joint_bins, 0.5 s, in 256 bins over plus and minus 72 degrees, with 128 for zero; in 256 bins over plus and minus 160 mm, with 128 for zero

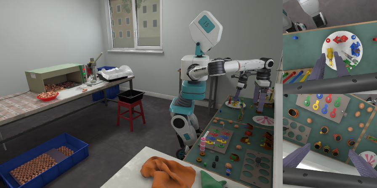R joints 130 63 -123 101 -73 90 -145, 440 -363 1002, 0 0 -100, 4 100 0, 128. L joints 86 33 -95 101 -87 90 -127, 402 134 853, -17 5 -98, 27 96 0, 29. Torso joints 338. Base. Camera 114 -1532 1448, -33 89 -33, 94 33 -4

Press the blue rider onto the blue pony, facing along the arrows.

129 128 128 127 129 129 128 255 145 144 135 152 140 135 136 57 124 128 128 128
